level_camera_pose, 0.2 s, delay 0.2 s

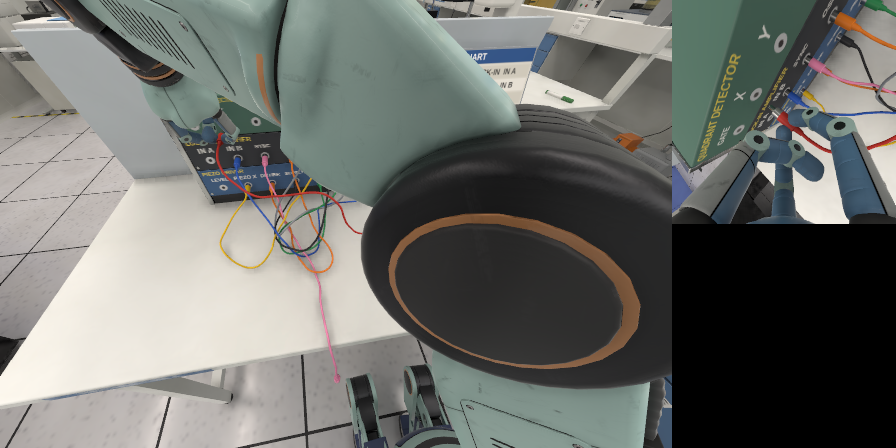R -219 202 398, -8 84 54, 13 54 -83, 18, tips 0 28 100, 12 7 145, -8 5 144. Base. Head -9 49. Camera 1276, 0 75 66, 100 0 0
R445550349492584554513554417018t500500500i500500500m500500500 B500500500 E500500

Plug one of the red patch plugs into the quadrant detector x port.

R445550349492584554513554417003t500500501i484491490m515491489 E499500
